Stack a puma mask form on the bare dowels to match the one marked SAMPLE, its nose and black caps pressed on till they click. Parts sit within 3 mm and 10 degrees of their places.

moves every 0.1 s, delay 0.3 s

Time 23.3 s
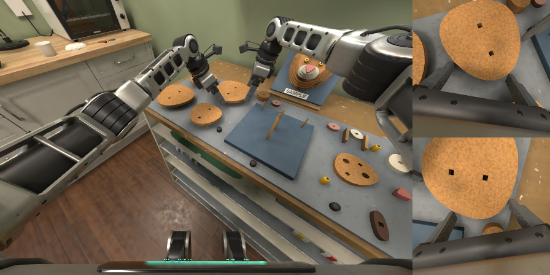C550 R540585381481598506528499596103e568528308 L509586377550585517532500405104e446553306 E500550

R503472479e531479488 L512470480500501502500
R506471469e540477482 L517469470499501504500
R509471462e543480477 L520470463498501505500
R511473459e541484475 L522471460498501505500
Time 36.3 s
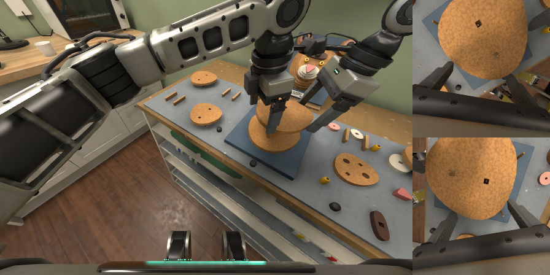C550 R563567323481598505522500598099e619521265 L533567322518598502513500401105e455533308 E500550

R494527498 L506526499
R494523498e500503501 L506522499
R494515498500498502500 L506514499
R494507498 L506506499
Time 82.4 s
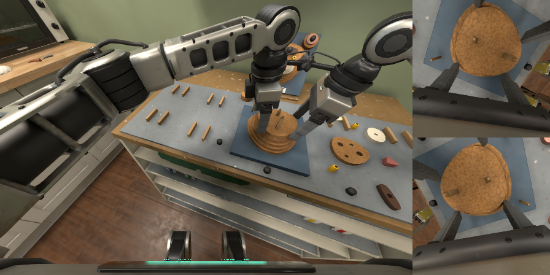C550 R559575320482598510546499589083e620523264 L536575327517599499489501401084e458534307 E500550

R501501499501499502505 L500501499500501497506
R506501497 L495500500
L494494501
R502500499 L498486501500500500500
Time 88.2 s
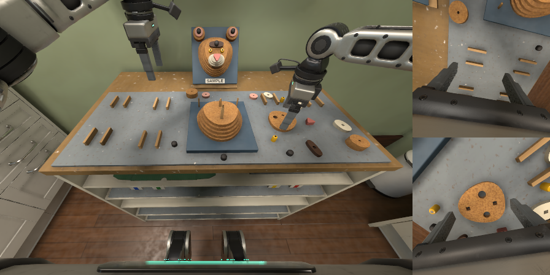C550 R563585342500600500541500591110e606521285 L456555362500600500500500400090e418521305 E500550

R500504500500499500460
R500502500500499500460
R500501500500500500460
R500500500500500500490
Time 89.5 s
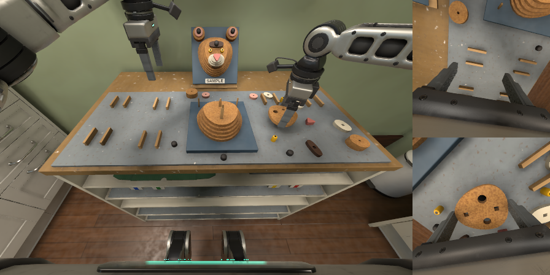C550 R558578341501600500537500593098e603517287 L456555362500600500500500400090e418521305 E500550

R444473494500487500500e464483519
R442477493500487500500e461485518
R442483494500487500500e459488517
R445490494500488501500e460493516
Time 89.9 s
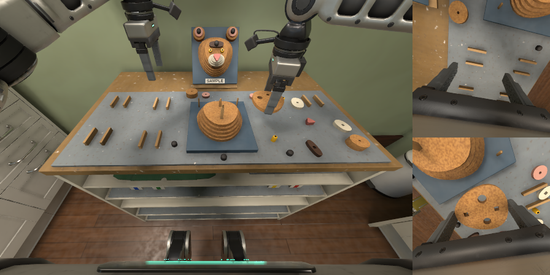C550 R539565339501600500523500597098e594510292 L456555362500600500500500400090e418521305 E500550

R459498495500491501500e470498511
R474504497500494501500
R488506499500497500500
R496505500
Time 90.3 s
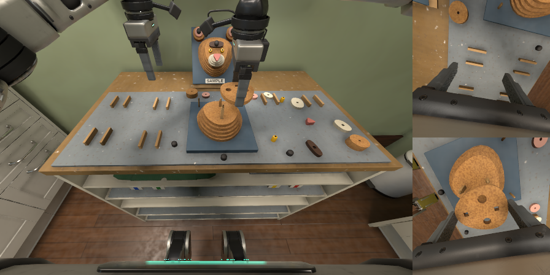C550 R512557336501600500502500600098e574505301 L456555362500600500500500400090e418521305 E500550

hold
hold
hold
hold
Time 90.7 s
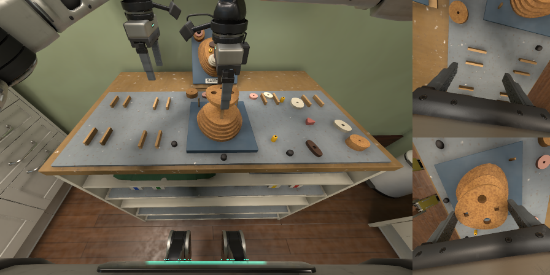C550 R508559335501600500498500600098e571506302 L456555362500600500500500400090e418521305 E500550

R500500501
R500501501500499500500
R500502501
R501505501
R501508501
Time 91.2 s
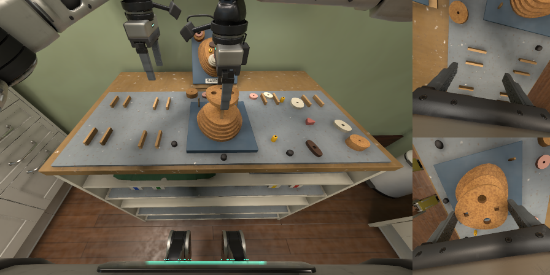C550 R508559336501600500498500600098e571506302 L456555362500600500500500400090e418521305 E500550

R500509501
R500510500
R500511499
R501512500
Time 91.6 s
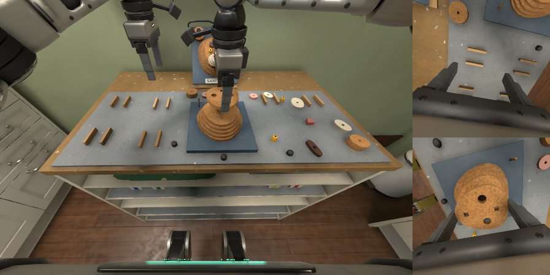C550 R508562336501600500497500600098e571507303 L456555362500600500500500400090e418521305 E500550

R500512500
R500513500
R500514500
R500513500e501504501
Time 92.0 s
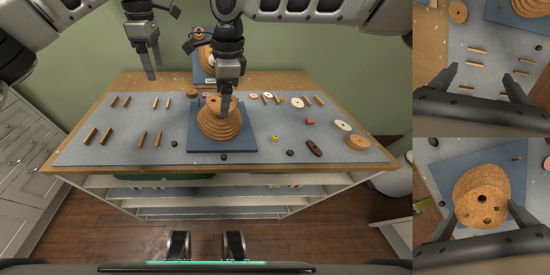C550 R508567336501600500497500600098e572510303 L456555362500600500500500400090e418521305 E500550

R501509500e501501500
R501504500
R500502501
hold
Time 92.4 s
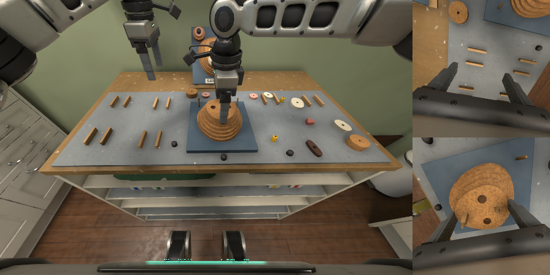C550 R508572336501600500497500600098e572512304 L456555362500600500500500400090e418521305 E500550

hold
R500500500
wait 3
R500500500500500500514
R500500500500500500509
hold
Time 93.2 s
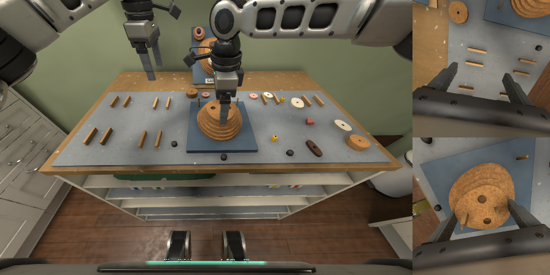C550 R508572336501600500497500600098e572512304 L456555362500600500500500400090e418521305 E500550

hold
hold
R500497501
R501493501
R507489504
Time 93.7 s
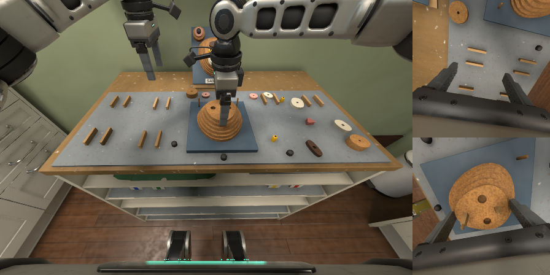C550 R508572336501600500497500600107e572512304 L456555362500600500500500400090e418521305 E500550

R516487508
R531493516
R544502524500500501460
R552508528500500500460e526508492
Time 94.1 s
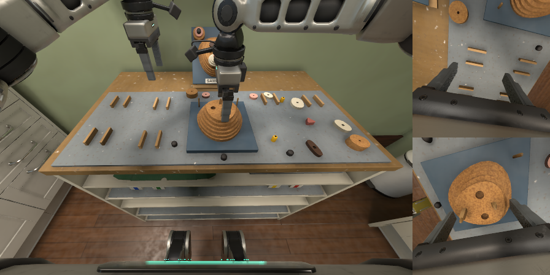C550 R510569337501600500497500600107e572511303 L456555362500600500500500400090e418521305 E500550

R554510529500500500460e522509493
R554510530500500500460e519509493
R556511530500500500466e515510495
R555511530e510510497
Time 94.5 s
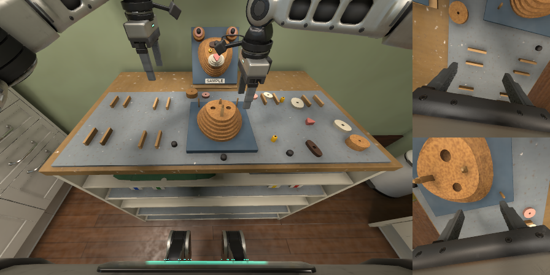C550 R532570349500600500497500600062e584514300 L456555362500600500500500400090e418521305 E500550

R555511530500501500500e505512500
R553510529e499511504
R550511527
R539511522
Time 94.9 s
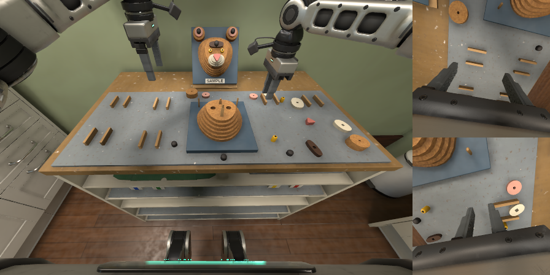C550 R556575362499600500498500600028e589519298 L456555362500600500500500400090e418521305 E500550

R525511515
R512509508
R504506503
hold
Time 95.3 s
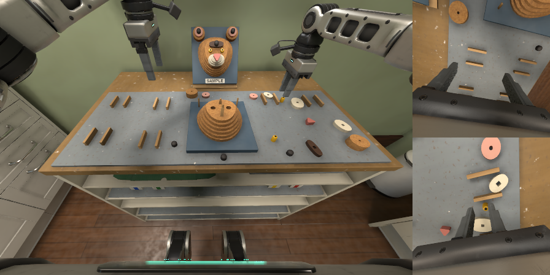C550 R573580372499600499498501600028e586524301 L456555362500600500500500400090e418521305 E500550

R499501500
hold
hold
R499502500
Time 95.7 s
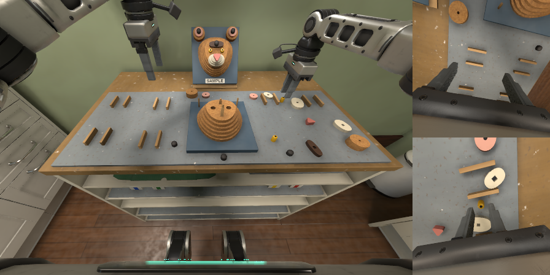C550 R574582372500600500498500600028e586525301 L456555362500600500500500400090e418521305 E500550

R499506500
R500510500
R500511500
R500508500
R500504500500500500472
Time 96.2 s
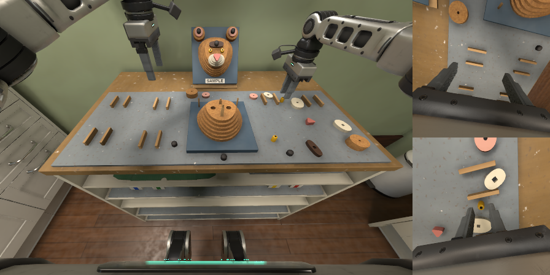C550 R574583372500600500498500600028e586525301 L456555362500600500500500400090e418521305 E500550

R500502500
hold
hold
R500500500
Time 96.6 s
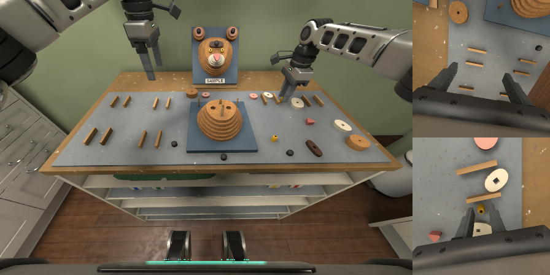C550 R574586372500600500498500600014e586527301 L456555362500600500500500400090e418521305 E500550

R500495500
R499488500
R495477498 L500500500
R488469494e501481498
R474467488
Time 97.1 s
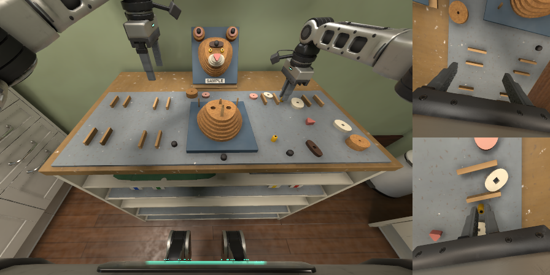C550 R574584372500600500498500600013e586526301 L456555362500600500500500400090e418521305 E500550

R461469481
R452473477
R448476475
R444481474e491484500
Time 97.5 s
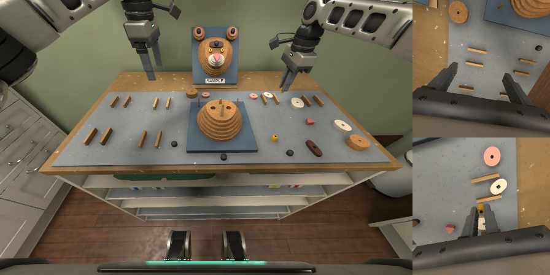C550 R563570367500600500498500600013e587518299 L456555362500600500500500400090e418521305 E500550

R443484473e486484502
R443487472e483487504
R443490473e479489506
R442494473e475491507
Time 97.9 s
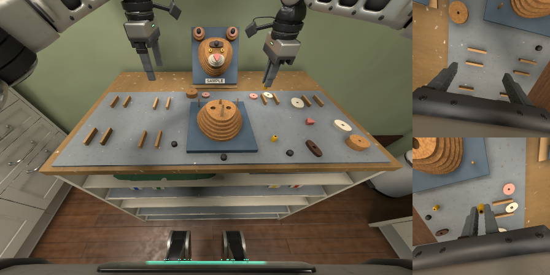C550 R540562356500600500498500600013e584511299 L456555362500600500500500400090e418521305 E500550

R443498473e471493508
R448503475e472496507
R457507479
R472512487
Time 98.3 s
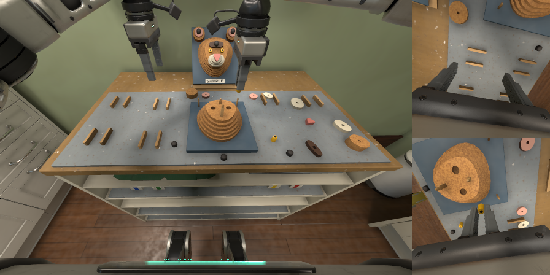C550 R518559346500600500498500600013e576508301 L456555362500600500500500400090e418521305 E500550

R486516494
R496514498500500500500
R499509500
R500504500
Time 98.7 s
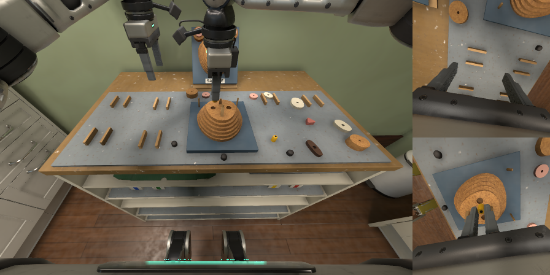C550 R502562338500600500498500600013e566507304 L456555362500600500500500400090e418521305 E500550

hold
hold
R501500500
R500501500
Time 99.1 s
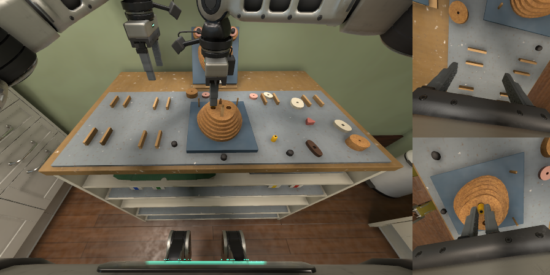C550 R502566338500600500498500600013e566509305 L456555362500600500500500400090e418521305 E500550

R500503500
R500504500
R500505500
R500506500
R500506500
R500505500
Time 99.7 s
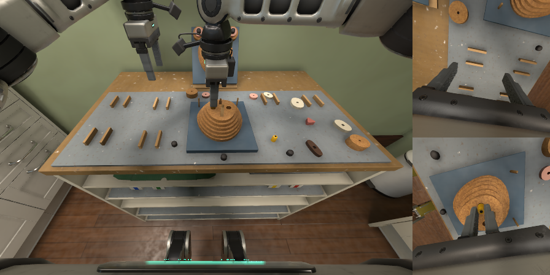C550 R502567338500600500498500600013e566510305 L456555362500600500500500400090e418521305 E500550

R500504500
R500503500
hold
hold
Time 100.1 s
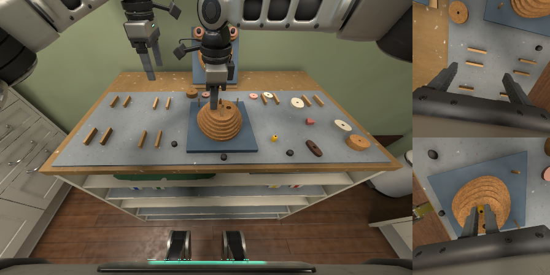C550 R502570338500600500498500600013e566511305 L456555362500600500500500400090e418521305 E500550

R500500500
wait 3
R500500500500500500514
R500500500500500500509
hold
hold
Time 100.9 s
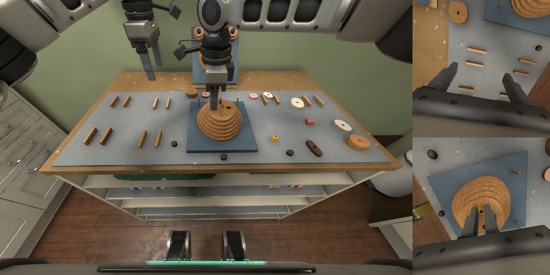C550 R502570338500600500498500600025e566511305 L456555362500600500500500400090e418521305 E500550

R500498500
R500493500
R502486500500501500500
R507475498500503500500
R518469494500508500505
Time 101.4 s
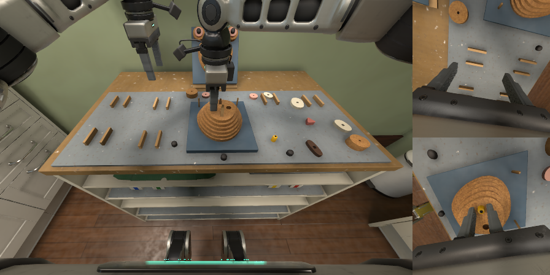C550 R502569338500600500498500600022e566511305 L456555362500600500500500400090e418521305 E500550

R533472488500516500500e531483485
R546482484500522500500e543487480
R553496481500525500500e550496476
R556511480500526499500e551505474
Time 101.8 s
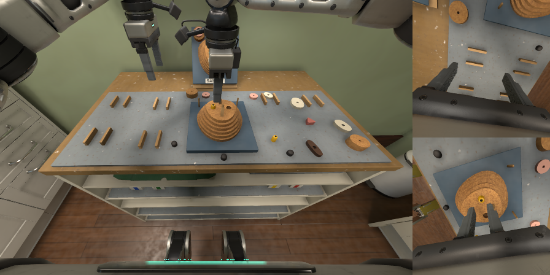C550 R505560336500600500504500600027e569507303 L456555362500600500500500400090e418521305 E500550

R554525481499525499500e549512473
R550534482499523500500e543517474
R544542484499521500500e537521476
R536542487500517500500e528521480
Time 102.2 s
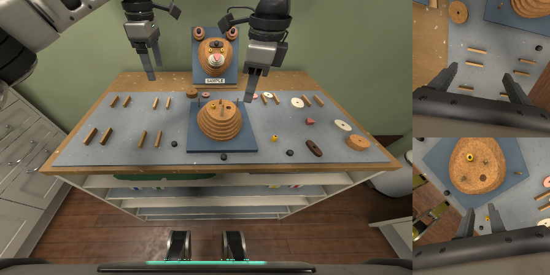C550 R530558328500600501543499590027e595506290 L456555362500600500500500400090e418521305 E500550

R525535490500512499500e519517486
R515525494500507499500e510511492
R506515498
R502507500
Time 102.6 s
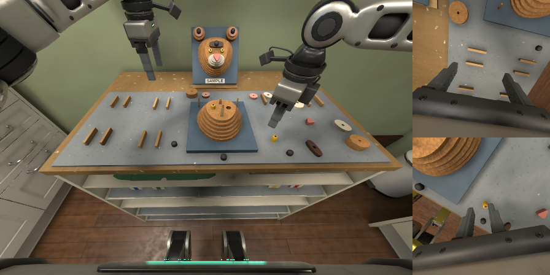C550 R547576321500600500567500575027e608515281 L456555362500600500500500400090e418521305 E500550

hold
hold
R499502500
R498506500499500501500
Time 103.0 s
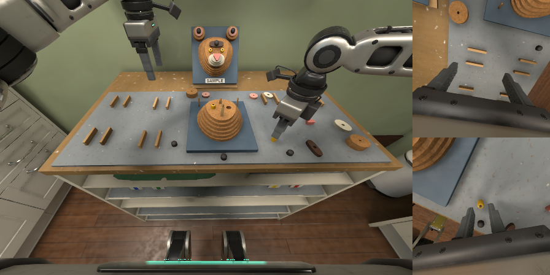C550 R550581320500600500570499572027e609516280 L456555362500600500500500400090e418521305 E500550

R499510500
R499512500
R500509500
R500505500500500500473
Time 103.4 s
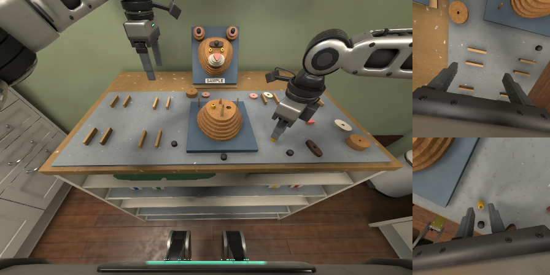C550 R550582320500600500570500572027e609517281 L456555362500600500500500400090e418521305 E500550

hold
hold
hold
R500499500
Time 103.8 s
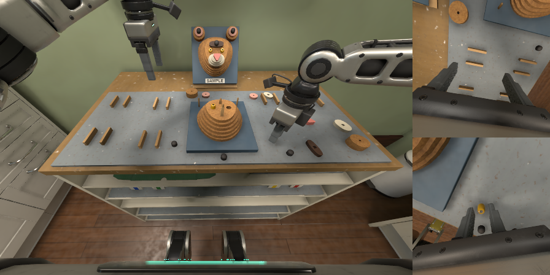C550 R550586321500600499570501572013e609518281 L456555362500600500500500400090e418521305 E500550

R500495500
R499490500
R494480502500501500500
R487471506500503500500
R476466513500505500500e480480515
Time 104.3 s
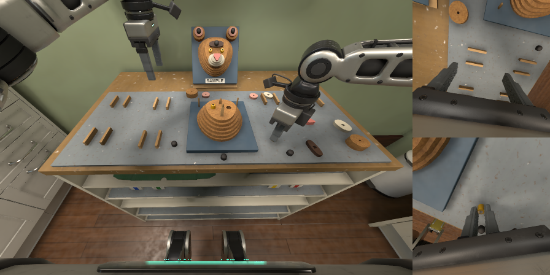C550 R549585321500600499570501572014e609518281 L456555362500600500500500400090e418521305 E500550

R466465517500507500500e469477522
R457468521500509500500e461479526
R453475523500510500500e456484527
R452485523500510500500e454490526
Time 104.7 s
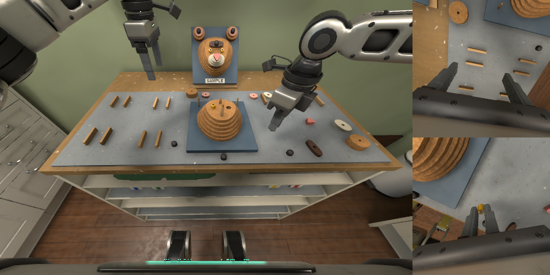C550 R544574323499600500573501569014e604513285 L456555362500600500500500400090e418521305 E500550

R454494522501509500500e456494522
R466503517501507500500
R479508511501504501500
R491508505500502501500
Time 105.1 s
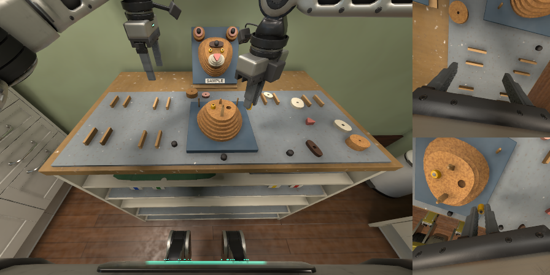C550 R522563334500600499583501556014e581505298 L456555362500600500500500400090e418521305 E500550

R498506501
R500503500
hold
hold
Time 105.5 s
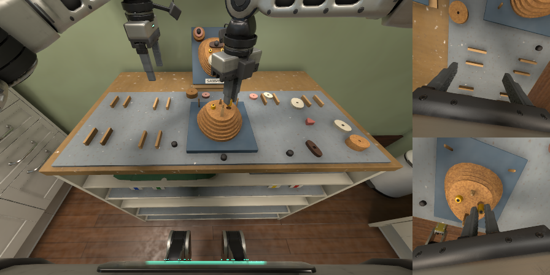C550 R514565338500600499586501552014e575506301 L456555362500600500500500400090e418521305 E500550

hold
R500501500
R500503500
R501504499
R501505499
R500506500
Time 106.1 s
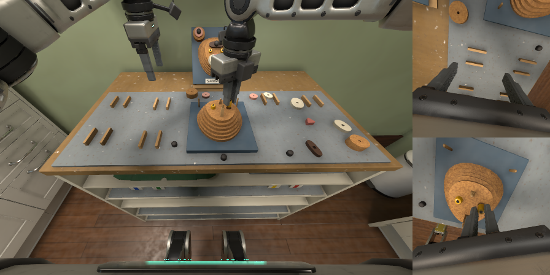C550 R514566338500600499586501552014e575507301 L456555362500600500500500400090e418521305 E500550

R500507500
R500507500
R500504500
R500502500
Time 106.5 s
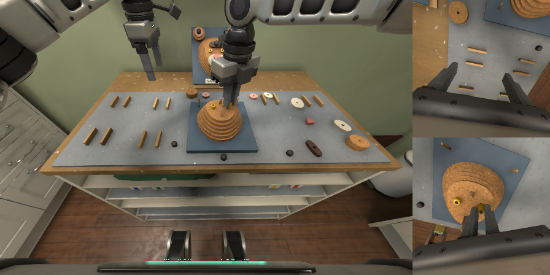C550 R514569338500600499586501552014e576508301 L456555362500600500500500400090e418521305 E500550

hold
hold
R500499500
R500497500
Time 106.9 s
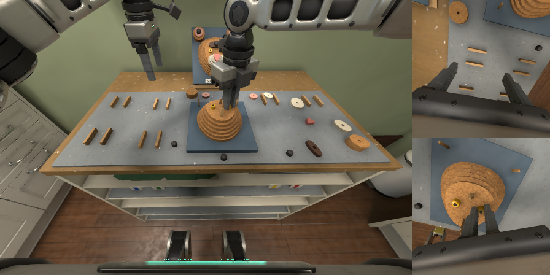C550 R514570338500600499586501552014e576509302 L456555362500600500500500400090e418521305 E500550

R500494501
R500492500
R500493500
R500495500
hold
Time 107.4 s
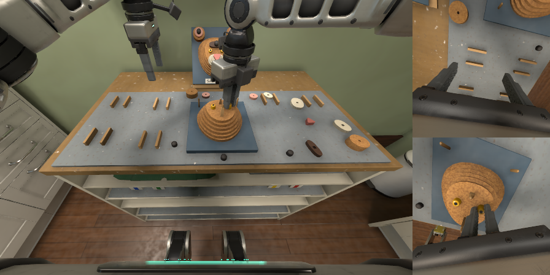C550 R514568338499600499586501552014e576508301 L456555362500600500500500400090e418521305 E500550

R500499500
hold
hold
hold
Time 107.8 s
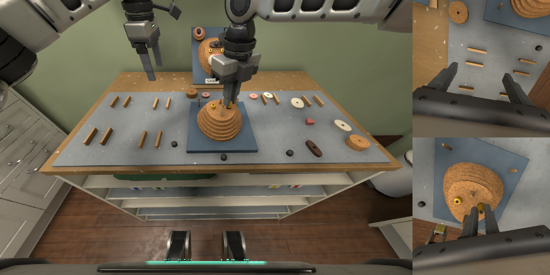C550 R514567338500600499586501552014e576507301 L456555362500600500500500400090e418521305 E500550

hold
R499502500
R499503500
R500505500
R500506500
R500506500
R500505500
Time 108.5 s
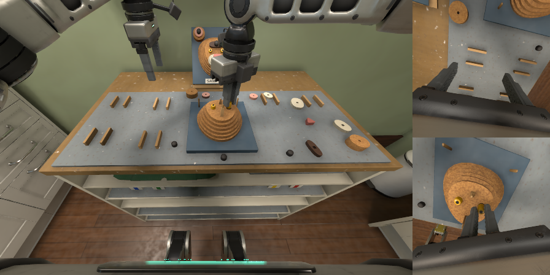C550 R514568338500600499586501552014e576508301 L456555362500600500500500400090e418521305 E500550

R500504500
hold
hold
hold
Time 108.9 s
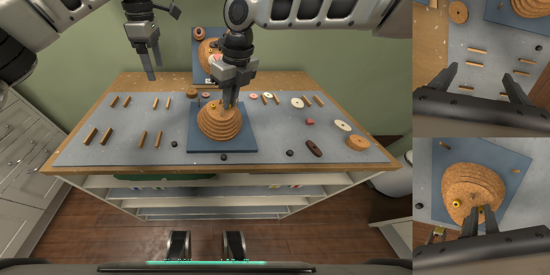C550 R513570338500600499586501552014e576509302 L456555362500600500500500400090e418521305 E500550

R500500500500500500514
R500500500500500500508
hold
hold
R500498500e499495498
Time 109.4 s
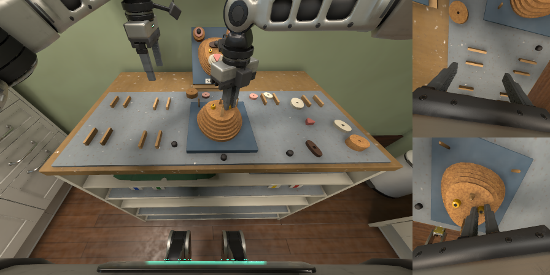C550 R513570338500600499586501552027e576509302 L456555362500600500500500400090e418521305 E500550

R500493500
R506488502501499500500
R516487506500496500500
R531491512500491500500
